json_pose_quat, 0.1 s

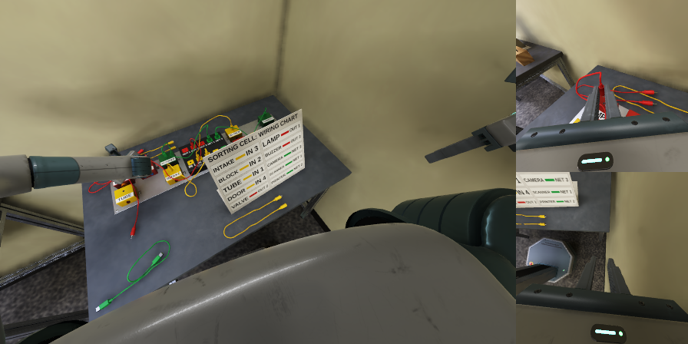R 227 -583 1147, 25 2 -97, 8 -100 0, 28. L 702 435 909, 55 69 -47, 78 -63 0, 13. Base. Head -19 58. Camera 118 -24 1526, 49 -17 -85, -33 -95 0
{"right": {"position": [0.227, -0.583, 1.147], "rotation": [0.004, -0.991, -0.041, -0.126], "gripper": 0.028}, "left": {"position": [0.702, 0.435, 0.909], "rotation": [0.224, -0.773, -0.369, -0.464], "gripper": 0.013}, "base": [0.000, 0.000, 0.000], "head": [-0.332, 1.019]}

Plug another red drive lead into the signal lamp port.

{"left": {"position": [0.698, 0.435, 0.896], "rotation": [0.223, -0.774, -0.370, -0.464], "gripper": 0.000}}
